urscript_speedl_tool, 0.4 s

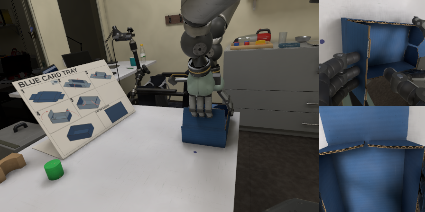R 188 332 741, 2 100 1, 93 -2 -37, 126, tips 0 -86 139, 23 74 146, 0 74 146, -23 74 146. L 124 252 589, 16 90 40, 34 -43 84, 36, tips 0 27 145, 23 -26 147, 0 -26 146, -23 -26 147. Base. Camera 1127, -3 37 93, 100 9 0

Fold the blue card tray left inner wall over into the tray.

speedl(in_tool([0.001, 0.000, 0.000, 0.00, 0.00, 0.00]), a=5) # right
rq_move(0) # right
set_thumb([0.000, 0.000, 0.000]) # right
set_index([0.000, 0.000, 0.000]) # right
set_middle([0.000, 0.000, 0.000]) # right
set_ring([0.000, 0.000, 0.000]) # right
speedl(in_tool([0.012, -0.081, -0.040, 0.00, 0.00, 0.00]), a=5) # left
rq_move(183) # left
set_thumb([0.000, 0.000, 0.000]) # left
set_index([0.000, 0.002, 0.000]) # left
set_middle([0.000, 0.000, 0.000]) # left
set_ring([0.000, 0.003, -0.001]) # left
set_base([0.000, 0.000, 0.000])
